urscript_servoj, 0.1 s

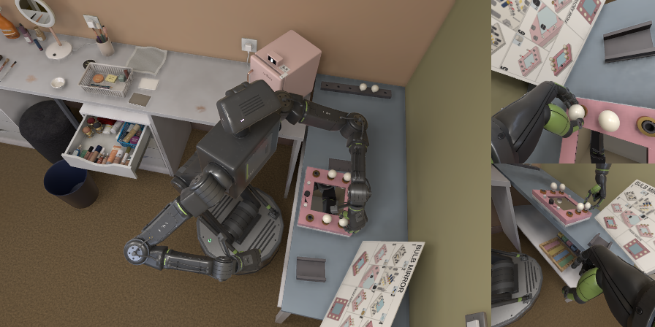R joints -40 57 21 135 86 -62 -24, 237 -244 65, -18 20 -96, 65 76 3, 26, tips 15 18 124, 15 75 126, 6 43 74, -10 40 66, -21 39 59. L joints 71 32 -80 97 64 -79 37, 476 93 84, -31 16 -94, -84 42 35, 27, tips 18 -26 124, 23 -68 125, 6 -68 125, -10 -43 56, -22 -42 51. Torso joints 389. Base. Camera 437 -542 1441, -29 40 -87, 81 59 0
servoj([-0.7047, 0.9914, 0.3727, 2.3581, 1.4975, -1.0766, -0.4271]) # right
rq_move(185) # right
set_thumb([0.015, 0.018, 0.124]) # right
set_index([0.015, 0.075, 0.126]) # right
set_middle([0.006, 0.043, 0.074]) # right
set_ring([-0.010, 0.040, 0.066]) # right
set_little([-0.021, 0.039, 0.059]) # right
servoj([1.2430, 0.5627, -1.3952, 1.6918, 1.1197, -1.3732, 0.6525]) # left
rq_move(182) # left
set_thumb([0.018, -0.026, 0.124]) # left
set_index([0.023, -0.068, 0.125]) # left
set_middle([0.006, -0.068, 0.125]) # left
set_ring([-0.010, -0.043, 0.056]) # left
set_little([-0.022, -0.042, 0.051]) # left
set_torso([0.389])
set_base([0.000, 0.000, 0.0000])

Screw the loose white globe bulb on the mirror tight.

set_little([-0.022, 0.039, 0.059]) # right
servoj([1.2424, 0.5620, -1.3959, 1.6875, 1.1257, -1.3674, 0.6229]) # left
rq_move(221) # left
set_thumb([0.013, -0.056, 0.113]) # left
set_index([0.022, -0.054, 0.121]) # left
set_middle([0.006, -0.056, 0.120]) # left
set_little([-0.021, -0.041, 0.051]) # left
set_base([0.000, 0.000, 0.0001])
